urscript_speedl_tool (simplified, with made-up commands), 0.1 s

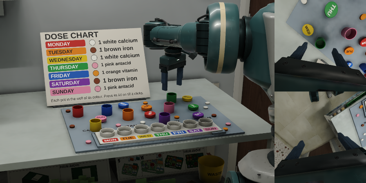R 583 402 1470, 0 100 0, -100 0 8, 110. L 142 560 1718, 0 100 1, -68 1 -74, 81. Base. Camera 641, 0 32 95, 100 -1 0

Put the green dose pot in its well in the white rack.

right: speedl(in_tool([0.000, 0.000, 0.000, 0.00, 0.00, 0.00]), a=5)
right: rq_move(0)
left: speedl(in_tool([0.002, -0.001, 0.095, 0.00, 0.04, -0.01]), a=5)
left: rq_move(130)
set_base([0.000, 0.000, 0.00])
